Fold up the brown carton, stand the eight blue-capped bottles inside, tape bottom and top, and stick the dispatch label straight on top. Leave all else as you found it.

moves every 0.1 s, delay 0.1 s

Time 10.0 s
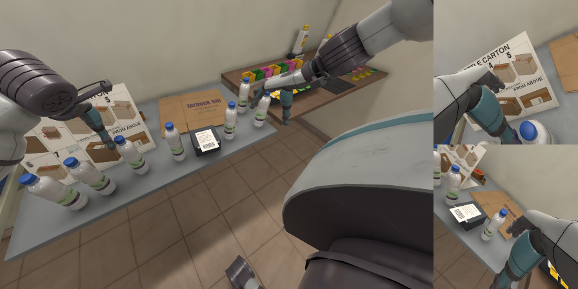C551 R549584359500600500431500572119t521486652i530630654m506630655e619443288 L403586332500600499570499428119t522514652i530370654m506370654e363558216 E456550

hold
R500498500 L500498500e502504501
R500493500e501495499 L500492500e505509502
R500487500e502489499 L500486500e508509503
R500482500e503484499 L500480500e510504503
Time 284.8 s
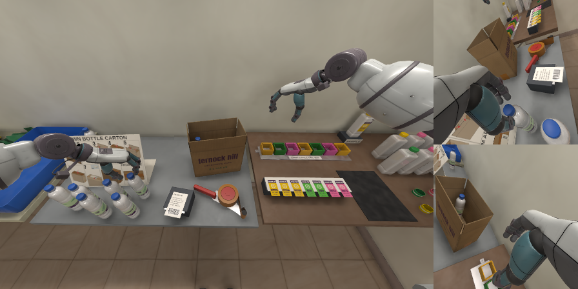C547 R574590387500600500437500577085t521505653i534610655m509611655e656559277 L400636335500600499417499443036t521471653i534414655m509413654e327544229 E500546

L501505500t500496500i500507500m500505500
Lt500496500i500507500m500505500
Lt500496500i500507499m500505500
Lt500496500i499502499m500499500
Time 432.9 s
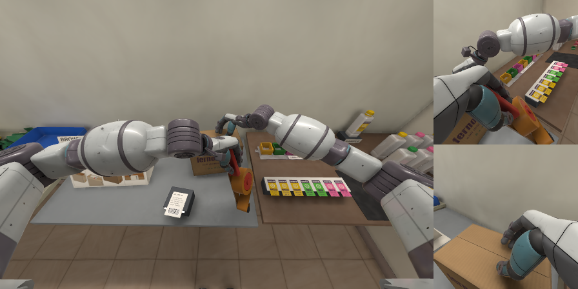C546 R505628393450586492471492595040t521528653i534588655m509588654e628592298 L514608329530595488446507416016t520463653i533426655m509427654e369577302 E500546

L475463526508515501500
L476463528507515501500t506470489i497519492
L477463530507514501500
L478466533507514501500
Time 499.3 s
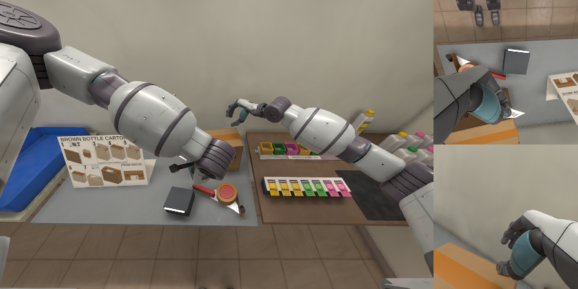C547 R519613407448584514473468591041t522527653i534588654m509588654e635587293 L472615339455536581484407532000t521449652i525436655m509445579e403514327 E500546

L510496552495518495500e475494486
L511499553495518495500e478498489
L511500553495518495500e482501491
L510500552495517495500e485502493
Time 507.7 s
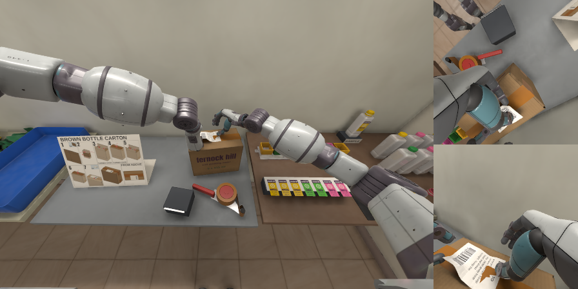C547 R500627405447584513473469591044t522524653i534588654m509588654e622598298 L474620380510552585492416553007t521462653i524424654m509445593e378517314 E500546

Rt489495500 L477475481i499496501
Rt490496500 L484482487
L491491494
Rt491497500 Li500499500e498494496
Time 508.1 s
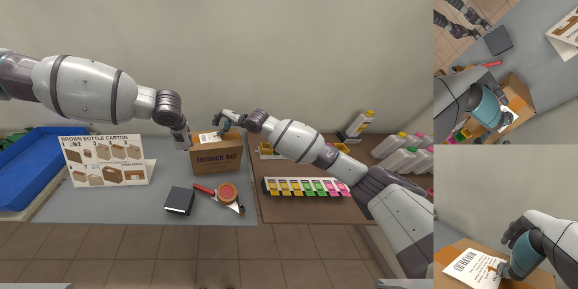C546 R500627405447584513473469591043t520525653i534588654m509588654e623598298 L465609371510552585493416553007t521462653i523423655m509445593e367512304 E500546

hold
Rt491497500
Rt491498500 L500502502
hold
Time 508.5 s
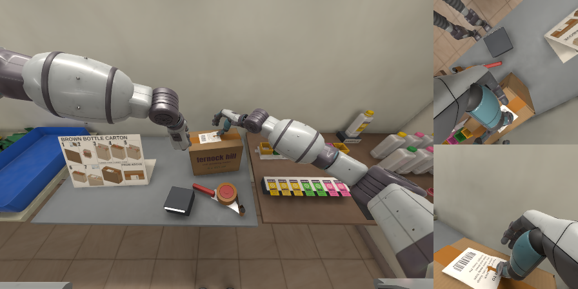C546 R500627405447584513473469591042t521526653i534588654m509588654e622598298 L464608371510552584493416553008t521462653i523422655m509445593e366511303 E500546

hold
Rt491498499 L500502503
hold
L500502503
Rt492499499
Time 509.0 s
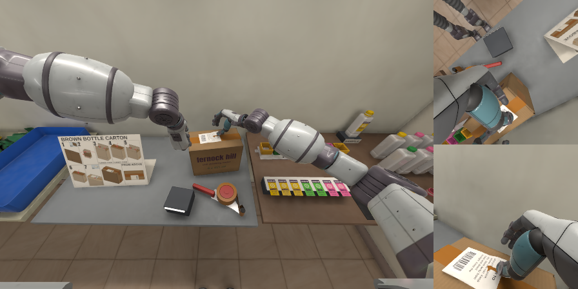C546 R500627405447584513473469591041t521527653i534588654m509588654e622598298 L464609371510552585493416553008t521462653i523422655m509445593e366511303 E500546

Rt492499500
hold
R502509503t492499500
R504509504
R505508505
R505507505
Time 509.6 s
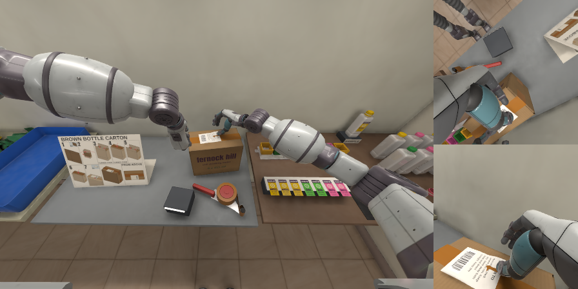C546 R501627405447584513473469591040t522528653i534588654m509588654e623598298 L464609371510553584493416553008t521462653i523422655m509445593e366511303 E500546

R505507505t491499499
R506506505t490500499
Rt489501499
hold
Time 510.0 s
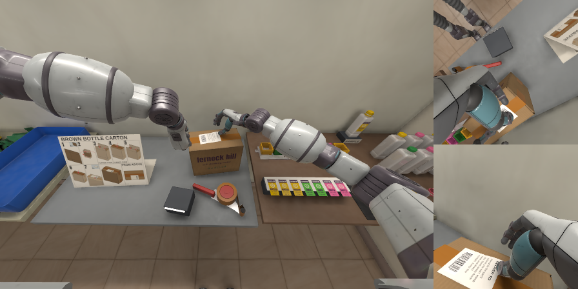C546 R502627406447584513473469591040t520528653i534588654m509588654e623598298 L464608371510552584493416553008t521462653i523422655m509445593e366511303 E500546

hold
hold
R498504499t494498500
R494502496t495498500 L500502501
R489499493t497497500
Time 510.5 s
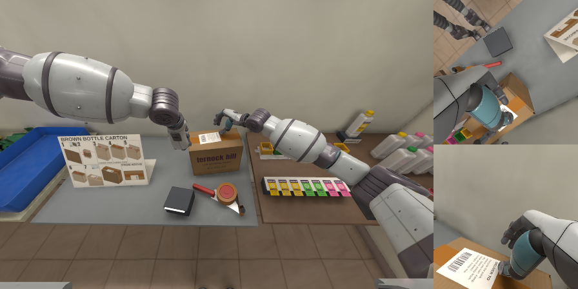C546 R502627406447584513472468591039t517529653i534588654m509588654e623598298 L464609371510553584493416553008t521462653i523422655m509445593e366511303 E500546

R484496490t500496500
R479494489t503497501
R476493490t505499501e489506505
R471496491t506501500e483507509
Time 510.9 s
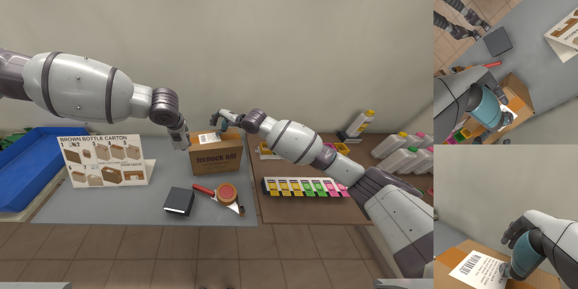C547 R495625402447584513472468591042t515526653i534588654m509588654e620600298 L464609371510553584493416553008t521462653i523422655m509445593e366511302 E500546

R466499494e477510511
R465501495t502501500e475512510
R469503496e477511508
R480507497
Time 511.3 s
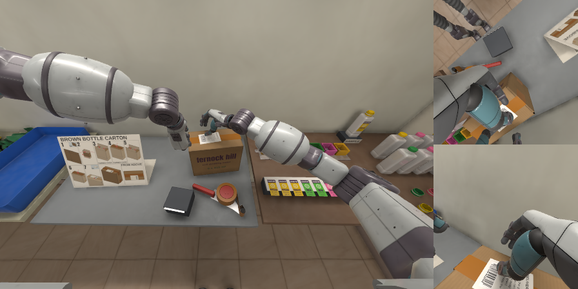C547 R482623399447584513472468591041t521527653i534588654m509588654e612604302 L464609370510553584493416553008t521462653i523422655m509445593e366511302 E500546

R491511499
R499512500
R502510500
R506507500
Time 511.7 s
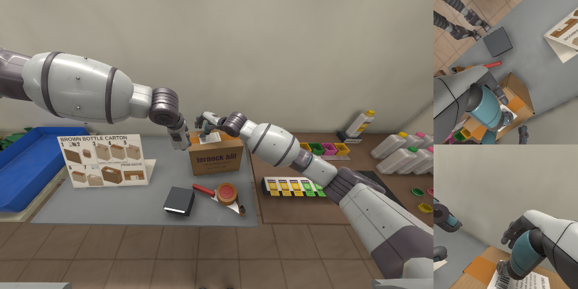C547 R476627398447584513472468591040t521528653i534588654m509588654e607607303 L464609371510553584493416553008t521462653i523422655m509445593e366511303 E500546

R510506502
R517505503
R522504504t495496500
R524504503t494495500
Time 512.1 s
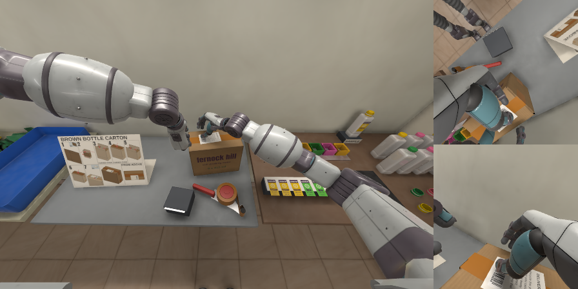C546 R480628399447584513472468591037t525531653i534588654m509588654e610606301 L464609371510553584493416553008t521462653i523422655m509445593e367511303 E500546

R525504503t493494501
R524504503t492493501e518490493
R524504503t492492501
R524504504t492492501
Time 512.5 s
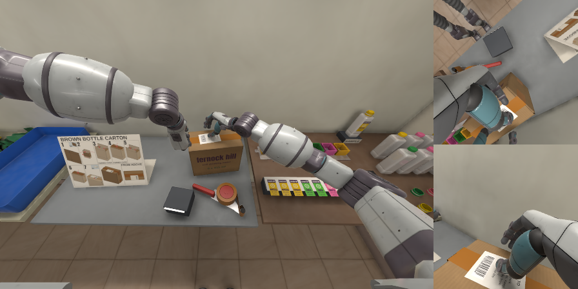C546 R489627400447584514473468591037t524531653i534588654m509588654e617603299 L464609371510553584493416553008t521462653i523422655m509445593e366511303 E500546

R523503504t492492501
R519496503t492491500
R514488502t492492500
R512478502t495494500
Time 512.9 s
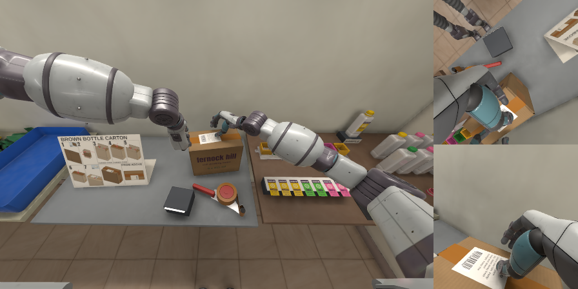C546 R498627401447584513473468591041t520527653i534588654m509588654e623599296 L464609371510553584493416553008t521462653i523422655m509445593e366511303 E500546

R514468502t503502500
R520462502t505505500
R525460502t505505500e520472500
R524467502e518474499
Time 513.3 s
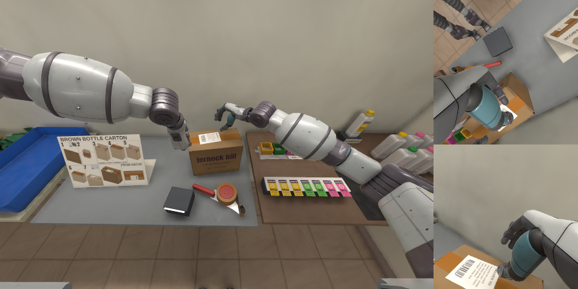C547 R505614402447584514472468591043t519525653i534588654m509588654e628592296 L464609371510553584493416553008t521462653i523422655m509445593e366511303 E500546

R517477502
R508487502
hold
R500501500
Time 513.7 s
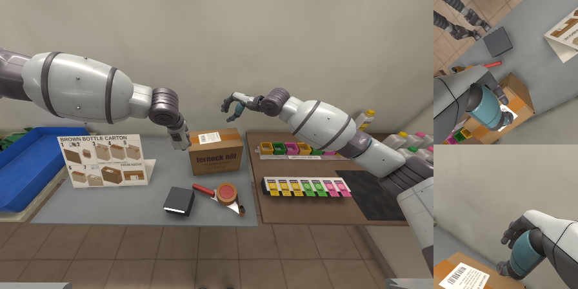C547 R512603403447584514472468591041t521527653i534588654m509588654e633584296 L464609371510553584493416553008t521462653i523422655m509445593e366511303 E500546

hold
hold
hold
hold
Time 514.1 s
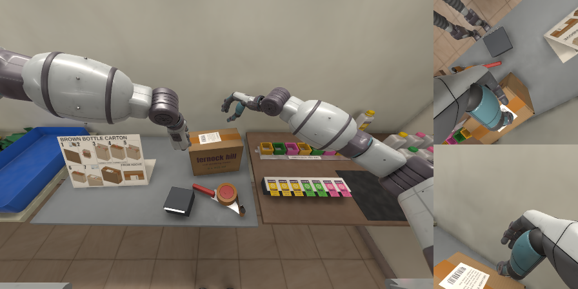C547 R512603403447584514472468591041t521527653i534588654m509588654e634584296 L464609370510553584493416553008t521462653i523422655m509445593e366511302 E500546

R500502501
hold
hold
hold
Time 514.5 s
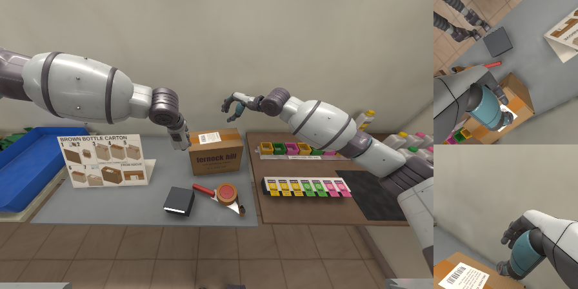C547 R513603403447584514472468591041t521527653i534588654m509588654e634584296 L464609370510553584493416553008t521462653i523422655m509445593e366511302 E500546

hold
B501502501
B502506503
B503511506
B504516508
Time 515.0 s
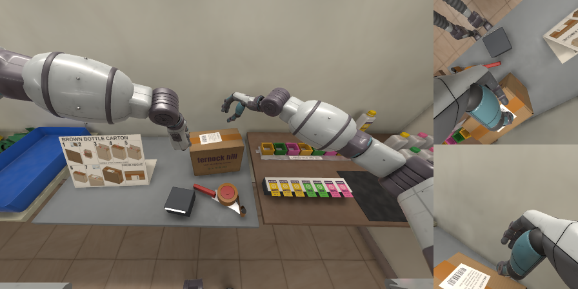C546 R512603403447584514472468591041t521527653i534588654m509588654e634584295 L463609371510553584493416553008t521462653i523422655m509445593e366511303 E500546

B506520510
R497500500 B507524512
B507527514
B508530516
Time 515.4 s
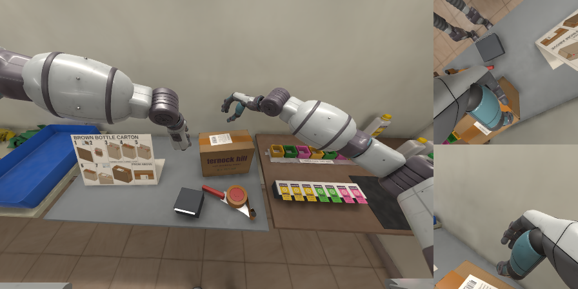C547 R512603403447584514472468591041t521527653i534588654m509588654e635584294 L464609370510553584493416553008t521462653i523422655m509445593e368511303 E500546

B509533517
B510535518
B510537518
B510538519
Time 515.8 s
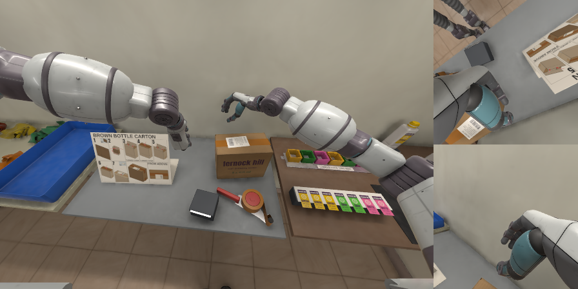C547 R512603403447584514472468591041t521527653i534588654m509588654e636584294 L464609370510553584493416553008t521462653i523422655m509445593e369511303 E500546

B510538520
B510537520
B510537519
B510536518
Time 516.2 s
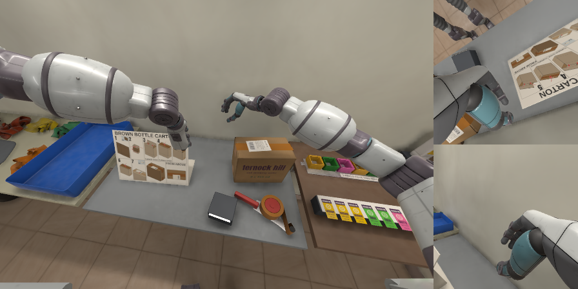C547 R512603403447584514472468591041t521527653i534588654m509588654e636584294 L464609370510553584493416553008t521462653i523422655m509445593e369511303 E500546

B510534517
B509532517
B508529515
B507526513
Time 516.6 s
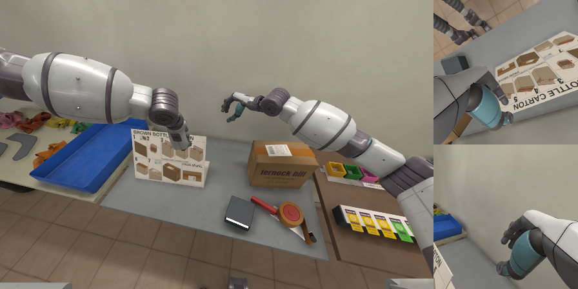C547 R512603403447584513472468591041t521527653i534588654m509588654e636584294 L464609370510553584493416554008t521462653i523422655m509445593e369511303 E500546

B506522511
B505519510
B504514508
B503510505
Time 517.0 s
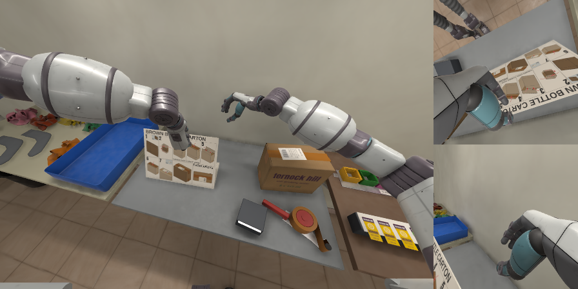C547 R512603403447584514472468591041t521527653i534588654m509588654e635584295 L464609370510553584493416553008t521462653i523422655m509445593e368511303 E500546

hold
hold
hold
hold
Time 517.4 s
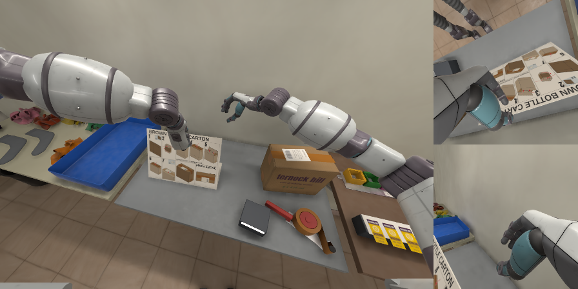C547 R512603403447584514472468591041t521527653i534588654m509588654e634584296 L464609370510553584493416553008t521462653i523422655m509445593e366511302 E500546

hold
hold
R503500496t500498500i500502500m500502500
R509500489499500499500t500495500i500506500m500506500
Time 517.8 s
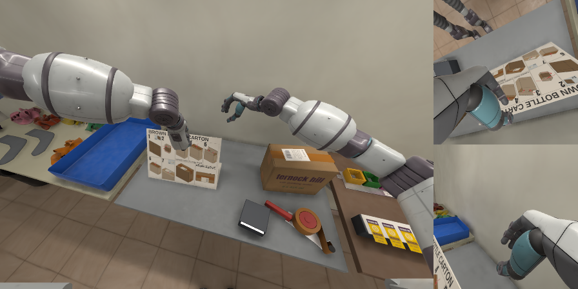C547 R513603403447584514472468591041t521527653i534588654m509588654e634584295 L464609370510553584493416553008t521462653i523422655m509445593e366511302 E500546

R518500480499500498500t500492500i500509500m500509500
R524499472498500497500t501490500i500510500m500510500
R528500467498500497500t501489500i500510500m500511500
R529500465497499497500t500489500i500511500m500511500
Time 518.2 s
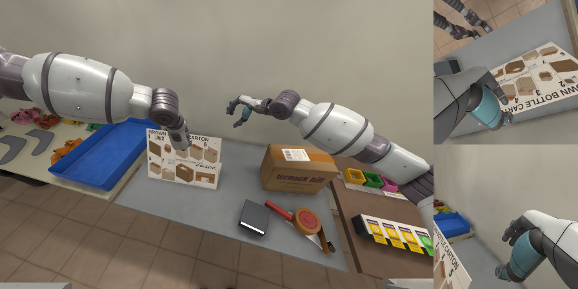C547 R521603393450586512472471591061t521518653i534599654m509599654e640582289 L464609370510553584493416553008t521462653i523422655m509445593e366511302 E500546

R530500464497499496500t500489500i500511500m500511500
R531500463497500496500t500489500i500511500m500511500
R531502462497500497500t500489500i500510500m500510500e527477464
R530503462497499497500t500489500i500510500m500510500
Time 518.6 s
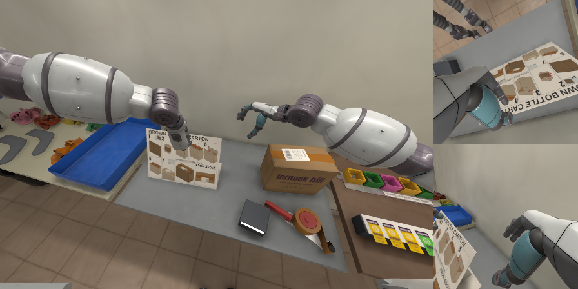C547 R534603378455589510470475592090t521504654i534614655m509613655e653576275 L464609370510553584493416553008t521462653i523422655m509445593e366511302 E500546

R530504462497499496500t500489500i500509501m500510500
R529506462497499497500t500489499i500510500m500511500
R528506462497499497500i500507499m500509500
R528506462497500497500t500496499
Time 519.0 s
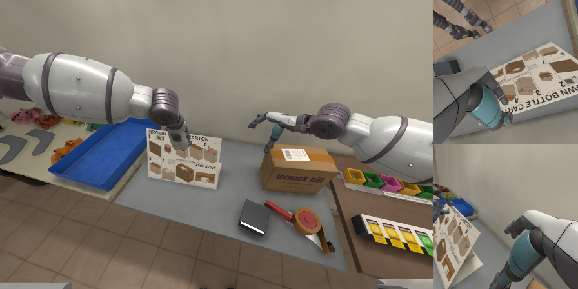C547 R547605361459591507469479593118t521489653i534627655m509627655e663566258 L464609371510553584493416553008t521462653i523422655m509445593e366511303 E500546

R528506462497500497500
R528507461497499497500
R528507461497499497500
R528507462497500497500
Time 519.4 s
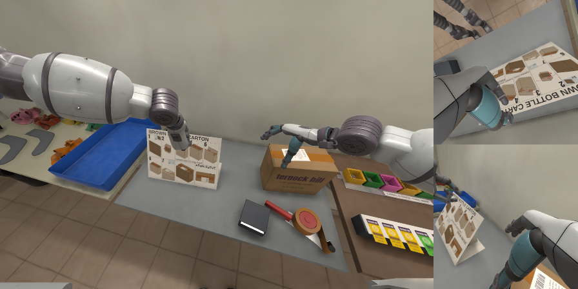C547 R560608344463593504467483593119t521486652i534630654m509630655e670553240 L464609371510553584493416553008t521462653i523422655m509445593e366511303 E500546

R527508464497500497500
R527511465497499497500
R527516469497499497500
R527521472497500497500
